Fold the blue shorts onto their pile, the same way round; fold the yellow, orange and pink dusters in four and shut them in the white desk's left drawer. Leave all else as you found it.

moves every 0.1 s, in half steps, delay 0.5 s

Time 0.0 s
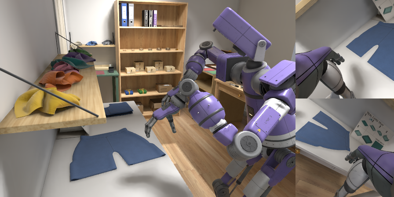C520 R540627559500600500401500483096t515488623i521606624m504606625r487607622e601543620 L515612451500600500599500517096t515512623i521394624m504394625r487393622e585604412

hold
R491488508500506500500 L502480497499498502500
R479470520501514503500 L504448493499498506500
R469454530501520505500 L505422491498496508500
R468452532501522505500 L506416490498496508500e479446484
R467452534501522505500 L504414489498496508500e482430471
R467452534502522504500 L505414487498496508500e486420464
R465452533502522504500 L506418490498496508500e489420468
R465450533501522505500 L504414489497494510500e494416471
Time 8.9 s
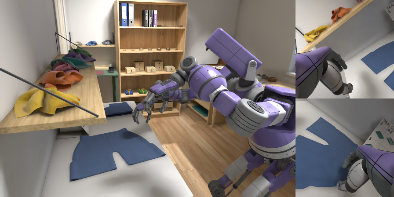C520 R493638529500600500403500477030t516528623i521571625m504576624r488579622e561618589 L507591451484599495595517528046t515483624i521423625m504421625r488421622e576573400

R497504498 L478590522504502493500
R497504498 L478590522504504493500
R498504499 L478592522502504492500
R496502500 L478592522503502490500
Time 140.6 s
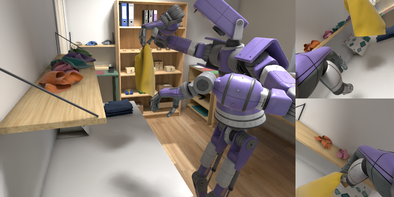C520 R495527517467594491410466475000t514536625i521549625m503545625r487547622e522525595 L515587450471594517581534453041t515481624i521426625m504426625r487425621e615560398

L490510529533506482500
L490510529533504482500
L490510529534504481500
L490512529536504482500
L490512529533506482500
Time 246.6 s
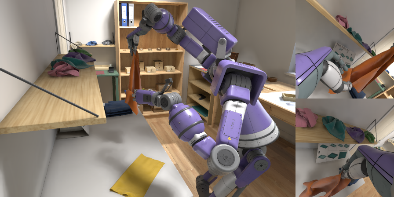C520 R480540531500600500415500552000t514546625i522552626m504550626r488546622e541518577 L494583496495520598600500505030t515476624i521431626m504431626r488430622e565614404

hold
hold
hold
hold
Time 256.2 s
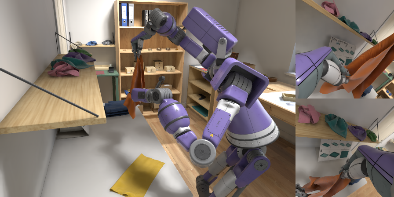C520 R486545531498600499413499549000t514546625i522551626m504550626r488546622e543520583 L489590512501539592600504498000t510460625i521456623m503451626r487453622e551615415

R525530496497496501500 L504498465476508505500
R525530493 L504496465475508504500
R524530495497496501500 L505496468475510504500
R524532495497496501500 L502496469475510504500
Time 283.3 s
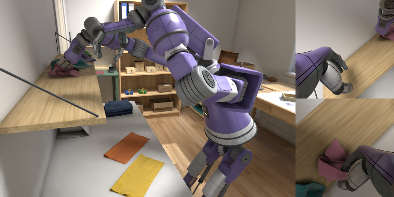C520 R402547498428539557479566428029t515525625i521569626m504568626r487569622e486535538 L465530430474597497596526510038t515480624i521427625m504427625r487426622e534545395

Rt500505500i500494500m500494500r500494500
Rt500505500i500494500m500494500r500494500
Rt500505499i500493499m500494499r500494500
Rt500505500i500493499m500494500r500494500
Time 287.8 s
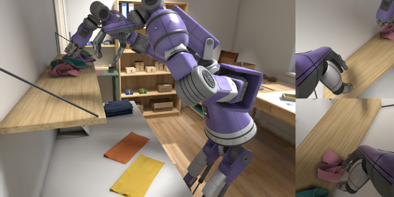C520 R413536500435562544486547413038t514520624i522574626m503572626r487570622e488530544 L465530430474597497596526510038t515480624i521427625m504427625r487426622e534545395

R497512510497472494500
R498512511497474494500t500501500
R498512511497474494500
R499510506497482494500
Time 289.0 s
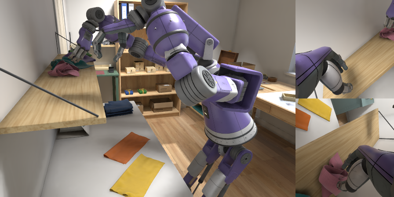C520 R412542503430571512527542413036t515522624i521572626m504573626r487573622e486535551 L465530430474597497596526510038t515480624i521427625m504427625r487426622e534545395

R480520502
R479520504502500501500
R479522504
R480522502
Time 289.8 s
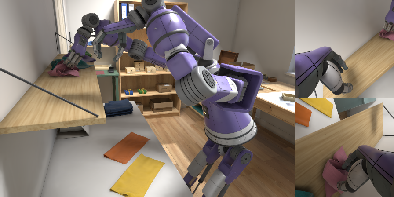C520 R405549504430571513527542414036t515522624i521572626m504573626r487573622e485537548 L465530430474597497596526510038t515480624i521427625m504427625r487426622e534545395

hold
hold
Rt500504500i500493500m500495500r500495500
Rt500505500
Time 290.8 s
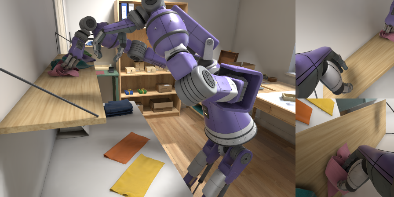C520 R402552504430570513527543414027t515525624i521566626m504568626r487569622e484539546 L465530430474597497596526510038t515480624i521427625m504427625r487426622e534545395

Rt500505500i500493500m500494500r500495500
Rt499505500i500493499m500494499r500495500
Rt499505500i500492498m500494499r500495500
Rt500506499m500494499r500495500
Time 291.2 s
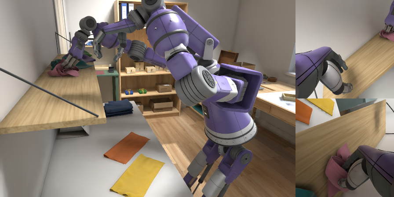C520 R402552504430570513527543414017t515529624i521560626m504562626r487564622e484539546 L465530430474597497596526510038t515480624i521427625m504427625r487426622e534545395

Rt500507500m500495500r500494500
Rt500504499m500494500r500494500
Rt500508498m500498499r500494500
Rt502523492i498487495m501493497
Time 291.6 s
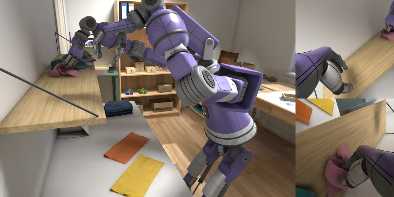C520 R402552504430570513527543414005t515533625i521552626m504555626r487557622e484539546 L465530430474597497596526510038t515480624i521427625m504427625r487426622e534545395

Rt504535485i497480491m501490494
Rt505540480i497477488m501488493
hold
hold
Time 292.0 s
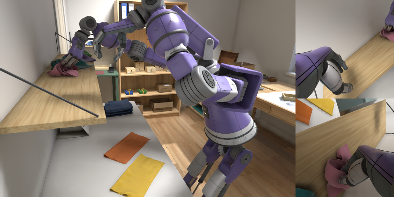C520 R402552504430570513527543414003t515533626i521550626m504551626r487551622e484539546 L465530430474597497596526510038t515480624i521427625m504427625r487426622e534545395

hold
hold
Rt505539481
hold
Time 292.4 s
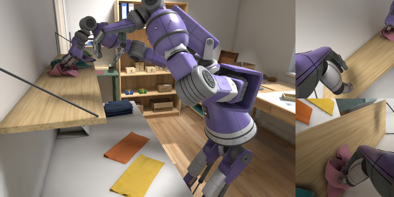C520 R402552504430570513527543414001t515534625i522550625m502550626r487547622e484539546 L465530430474597497596526510038t515480624i521427625m504427625r487426622e534545395

hold
R510482494497510498500 L509512492508500498500
R519464490491518495500 L520522482516498496500
R525452485489522496500 L527528477521498496500
R525454485490522497500e511472502 L527526477521498496500
R524454486490522497500 L526528478522500494500
R525456489490522494500 L524528479520500493500
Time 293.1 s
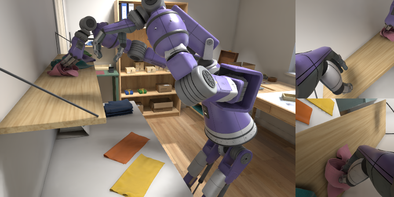C520 R402552504430571513527542413000t515535625i522550626m501550626r487547622e484539546 L465530430474597498596526510038t515480624i521427625m504427625r487426622e534545395

R526458487487522495500 L525528477520498493500
R526466487489524496500 L526528478522498494500
R528474491487528495500 L526530478522498494500
R530482492488530493500 L524528479521500496500
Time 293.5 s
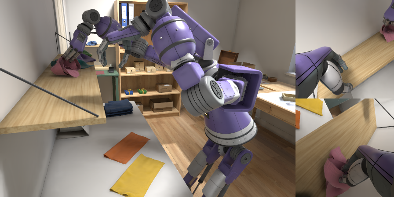C520 R407542501435574519512535407000t515535625i522550626m501550626r487547622e486533546 L471536426477597513597521515038t515480624i521427625m504427625r487426622e539553389

R530484492486530492500 L524528479519500495500
R529484489485530494500 L524530479519498495500
R529484489485530494500 L520534486521498496500
R530486492487530495500 L516538493523500500500
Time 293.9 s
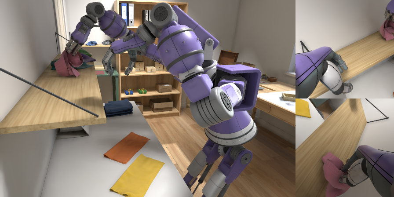C520 R412535499441577523499528404000t514535625i522550626m501550626r487547622e488530545 L476541422481595526597515518038t515480624i521427625m504427625r487426622e544557386

R531484490487530495500 L512540500522500501500
R531486490486530492500 L509544501521500503500
R530484492486530492500 L508544502523500504500e555532488
R530484492485530494500 L508544502523500504500
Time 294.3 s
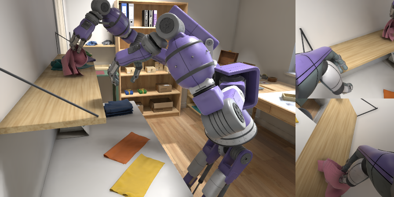C520 R419532498450582526479518404000t514535625i522550626m501550626r487547622e488529548 L481547419483591538597509521038t515480624i521427625m504427625r487426622e552564382

R530484492485530494500 L510542503523500504500
R530488492485530494500 L507544504523500504500
R531494490488530493500 L507544504523498504500
R529502489488530493500 L508544502521498503500
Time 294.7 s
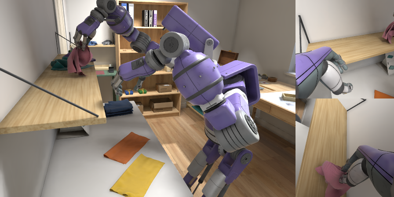C520 R425530496460587528460511409000t514535625i522550626m501551626r487547622e489528550 L483555419482583552597507522038t515480624i521427625m504427625r487426622e560572379

R530510488486530492500e502496508 L508544502521500503500
R529514489485530494500 L508544502523500504500
R531516490485530494500 L508544502523500504500
R532518489486530492500t507539481 L509548505523500504500
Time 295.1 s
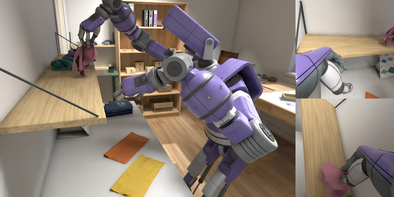C520 R432527494469591526442504419000t513535625i522550625m501551626r487547622e490526551 L485563420480573565597506523038t515480624i521427625m504427625r487426622e572578377

R532516489486532492500 L509546505523500504500
R532518489488532493500 L507546504523500504500
R530518488487530495500 L508544502521500503500
R530518488485530494500 L507546504522500501500
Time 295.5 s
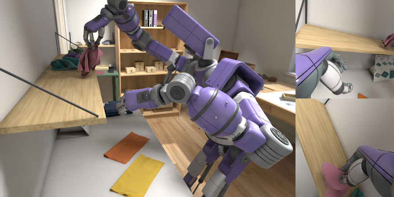C520 R439529491480595522425499434000t513535625i522550625m501551626r487547622e490526553 L486573421477560577597505525038t515480624i521427625m504427625r487426622e585583377

R532516489485530494500e506492506 L509546505524500502500
R534516490486530492500e509486508 L509546505523500504500
R533514491486530492500e509486505 L510544503521500503500
R532514489485530494500e508486502 L507544504521498503500
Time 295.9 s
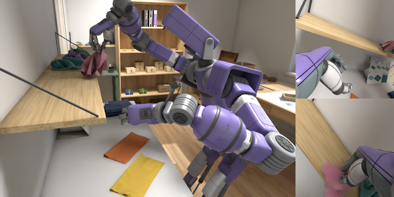C520 R446533488488598516412497453000t512535625i522549625m501551626r487547622e490527553 L488582422476546585597504525038t515480624i521427625m504427625r487426622e592592380

R529518489488530493500e510484503 L507546504523500504500
R529516489488528493500e507488500 L506542506520500505500
R520510493491518495500 L505528503514500504500
R508506498497508498500 L503512502
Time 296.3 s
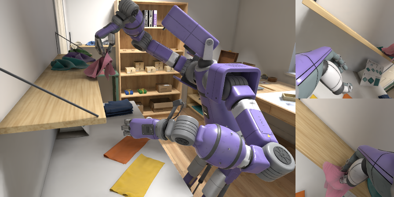C520 R453536486496600508404498473000t512535625i522549625m501551626r487548622e491525554 L490590423475531592597501526038t515480624i521427625m504427625r487426622e595603387

L500500500
hold
hold
B496499500
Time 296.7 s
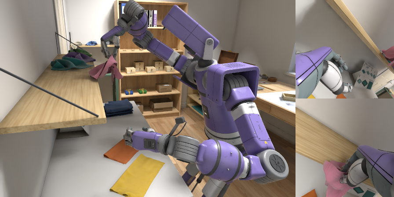C520 R459540484500600500400500491000t512535625i522549625m501551626r487548622e492523554 L491598424474517595596500527038t515480624i521427625m504427625r487426622e598613394

B484494500
B469489499
B459485499
B459486499
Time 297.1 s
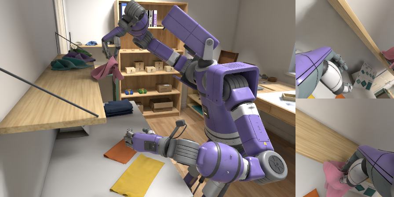C520 R459540484500600500400500491000t512535625i522549625m501551626r487548622e492523554 L491598424474517595596501527038t515480624i521427625m504427625r487426622e598613394

B472490500
B488495500
B499496497
B504492491
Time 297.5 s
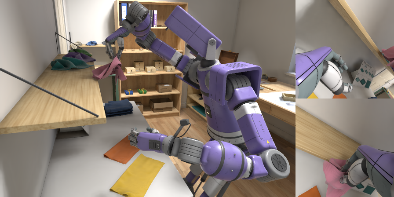C520 R465540488501600500400501491000t512535625i522549625m501551626r487548622e497523558 L497598429474517595596500526038t515480624i521427625m504427625r487426622e603613398

B503486485
B502480479
B501475474
B502470469
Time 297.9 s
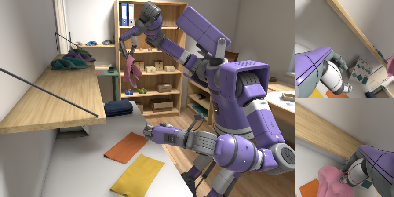C520 R475540495500600500400500492000t512535625i522549625m501551626r487548622e508523566 L506598436474517595596500527038t515480624i521427625m504427625r487426622e613613406

B502467466
B502464463
B502462462
B502461461
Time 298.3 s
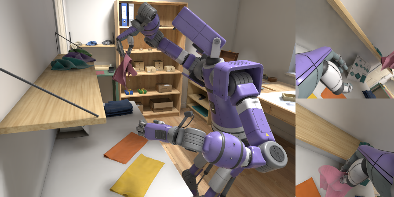C520 R471540509500600500400500497000t512535625i522549625m501551626r487548622e508523578 L499598448479517596598501521038t515480624i521427625m504427625r487426622e604613412

B502461460
B503462460
B503463462
B502466465
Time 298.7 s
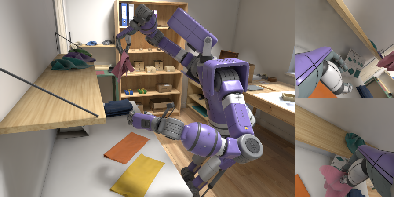C520 R467540533500600500400500506000t512535625i522549625m501551626r487548622e510523595 L490598469488517598599500512038t515480624i521427625m504427625r487426622e593613422

B502470469
B502474473
B502478477
B501483482
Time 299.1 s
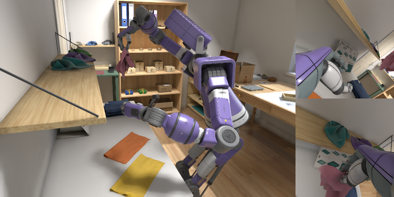C520 R465540563500600500401500517000t511535625i522549625m501551626r487548622e514523619 L481598497499517598600500501038t515480624i521427625m504427625r487426622e578613438

B501488488
B500494494
hold
hold
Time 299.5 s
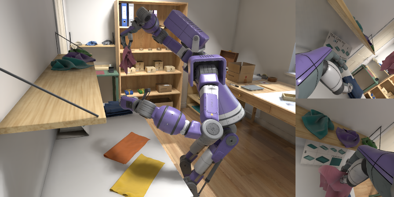C520 R466540586500600500403500525000t511535625i522549625m501551626r487548622e520523639 L476598519507517598600500492038t515480624i521427625m504427625r487426622e567613453

hold
hold
hold
hold
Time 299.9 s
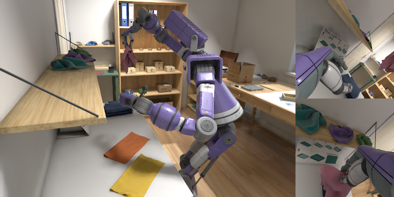C520 R467540594500600500404500528000t511535625i522549625m501551626r487548622e524523647 L475598527510517598599500489038t515480624i521427625m504427625r487426622e563613459

hold
hold
hold
hold
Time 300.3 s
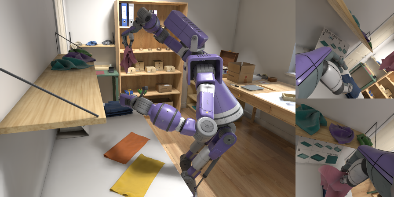C520 R467540593500600500404500528000t511535625i522549625m501551626r487548622e523523647 L475598527510517598599500489038t515480624i521427625m504427625r487426622e563613459

hold
hold
hold
hold
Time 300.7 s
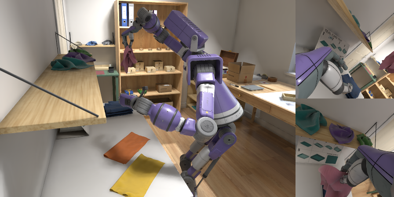C520 R467540593500600500404500528000t511535625i522549625m501551626r487548622e524523647 L475598526510517598599500489038t515480624i521427625m504427625r487426622e563613459

hold
hold
hold
hold
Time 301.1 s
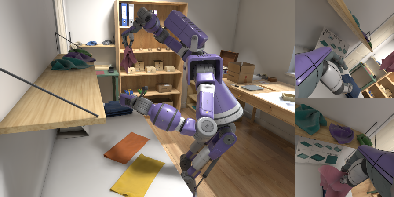C520 R467540593500600500404500528000t511535625i522549625m501551626r487548622e524523647 L475598526510517598599500489038t515480624i521427625m504427625r487426622e563613459

hold
hold
hold
hold
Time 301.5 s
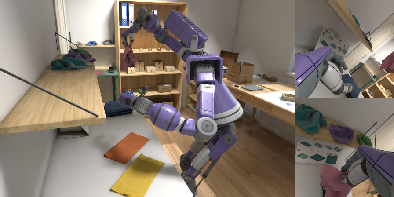C520 R467540593500600500404500528000t511535625i522549625m501551626r487548622e524523647 L475598526510517598599500489038t515480624i521427625m504427625r487426622e563613459

hold
hold
hold
hold
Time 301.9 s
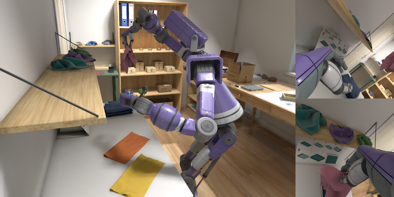C520 R467540593500600500404500528000t511535625i522549625m501551626r487548622e524523647 L475598526510517598599500489038t515480624i521427625m504427625r487426622e563613459

hold
L488494525511506497500t500496500i500505500m500504500r500505500
L478488550520512493500m500505500
L471486566526516492500t500496500
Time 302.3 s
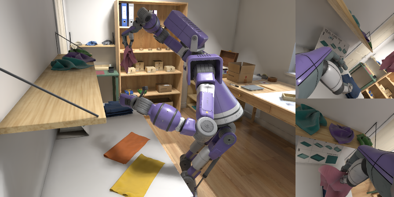C520 R467540593500600500404500528000t511535625i522549625m501551626r487548622e524523647 L475598526510517598599500489038t515480624i521427625m504427625r487426622e563613459

L472486565526514492500t500497500m500501500
L472486565526514492500t501489498i499506498m500502499
L473484563526514492500t500501500i500501500m500501500
L472484565526514492500t500495499i500503499m500503499
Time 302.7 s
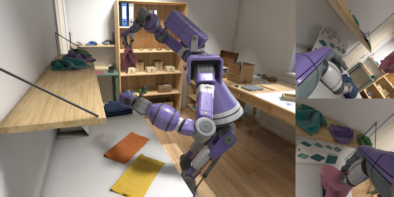C520 R467540593500600500404500528000t511535625i522549625m501551626r487548622e523523647 L474597530513513598599500487034t515478624i521429626m504429625r487428622e562614460

L472486565526514492500t499505501i500497501m500499501
L472486565526514492500
L472486565525514493500i500497501
L472484565525514493500
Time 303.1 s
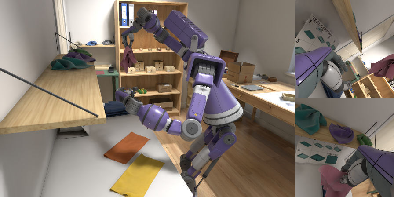C520 R467540593500600500404500528000t511535625i522549625m501551626r487548622e524523647 L468593544525491596597497474021t516470623i521435624m504432625r487431622e547621473

L472486565526514492500
L473484567526514492500
L475486559523512492500
L485490542515510495500
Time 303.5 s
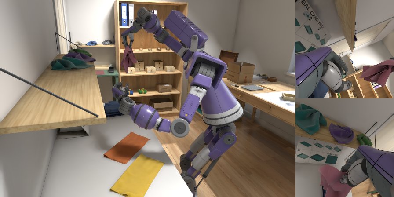C520 R467540593500600500404500528000t511535625i522549625m501551626r487548622e524523647 L463589556533475591594497465027t515474624i521433625m504432625r487431622e540625483

hold
hold
hold
hold
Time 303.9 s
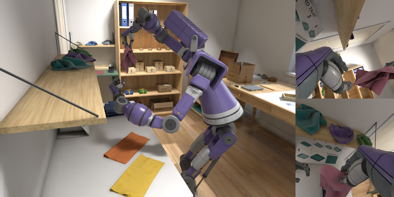C520 R467540593500600500404500528000t511535625i522549625m501551626r487548622e523523647 L458585569540457581589499455028t515475624i521432626m504431626r487431622e531626499

hold
hold
hold
hold
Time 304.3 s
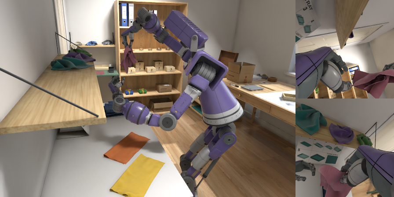C520 R467540593500600500404500528000t511535625i522549625m501551626r487548622e524523647 L457585572542453578588500452028t515475624i521432626m504431626r487431622e528626505

hold
hold
hold
hold
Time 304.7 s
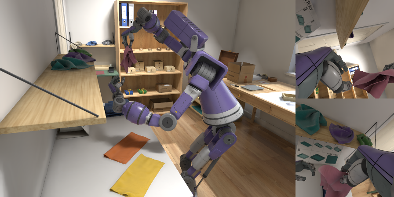C520 R467540593500600500404500528000t511535625i522549625m501551626r487548622e523523647 L457585572542453578588500452028t515475624i521432626m504431626r487431622e528626505

hold
L504494509
L508490518
L509486524
L511486525
L511486525
L509488524
L509488524
L509486524
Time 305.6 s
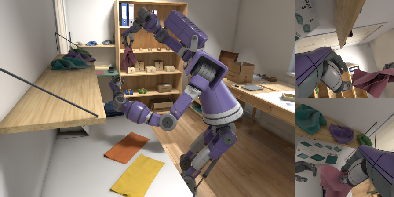C520 R467540593500600500404500528000t511535625i522549625m501551626r487548622e524523647 L458583575542453578588500452028t515475624i521432626m504431626r487431622e528626505

L511488525
L511486525
L511488525
L511486525e498498503
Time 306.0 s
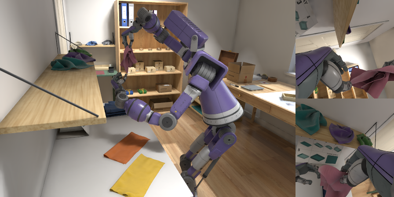C520 R467540593500600500404500528000t511535625i522549625m501551626r487548622e524523647 L460580580542453578588500452028t515475624i521432626m504431626r487431622e528627507

L509486524e496498502
L509488521e496498502
L506494513e500500504
Le502500501
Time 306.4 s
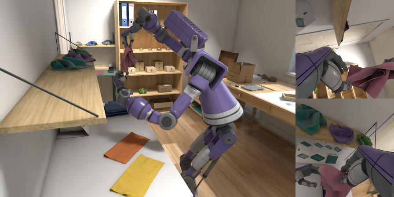C520 R467540593500600500404500528000t511535625i522549625m501551626r487548622e524523647 L462578585542453578588500452028t515475624i521432626m504431626r487431622e528627508

L500500500
hold
hold
hold
